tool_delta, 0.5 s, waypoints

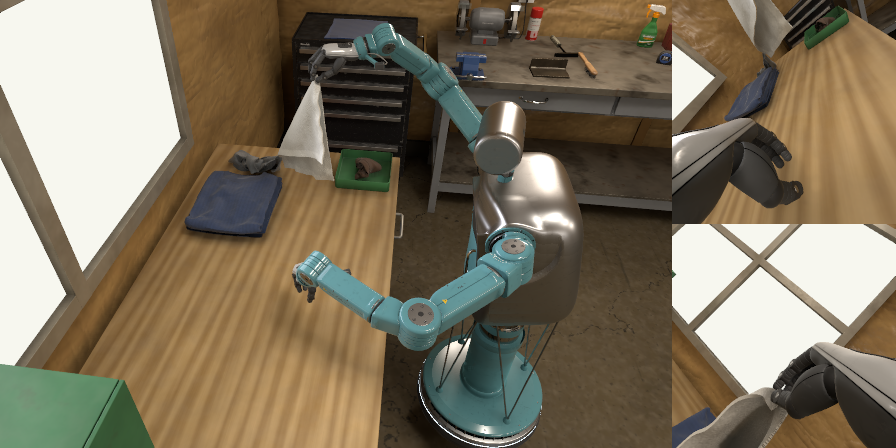R -50 627 1419, -57 82 -6, -81 -57 -9, 0, tips 18 43 122, 22 59 125, 5 56 123. L -77 1076 989, 0 100 0, 44 0 -90, 31, tips 15 -24 124, 21 -70 125, 4 -70 125. Base. Camera 1979, 0 64 77, 100 -1 0

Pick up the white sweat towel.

R490525517500500500500t503531482i498475487m500491495 L500500500500500500501t500500500m500501500 B470502500
